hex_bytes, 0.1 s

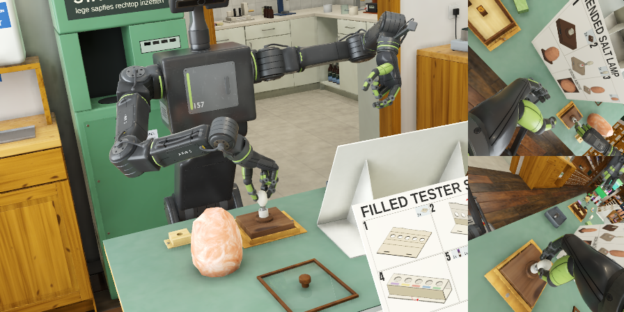R 11 574 1355, 0 100 0, 79 0 61, 17, tips 14 30 124, 23 60 125, 6 65 125, -10 43 56, -22 42 51. L 343 380 1513, -75 45 -48, -54 -84 7, 40, tips 15 -19 124, 23 -74 125, 7 -74 125, -10 -40 66, -21 -39 60. Base. Camera 676, -3 32 95, 99 10 0

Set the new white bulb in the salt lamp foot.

8008058008097F1A2AFA98007F4800800800800800800800800800800800800800800800800800800800941800800800800800800800800800800800800800800800800800800
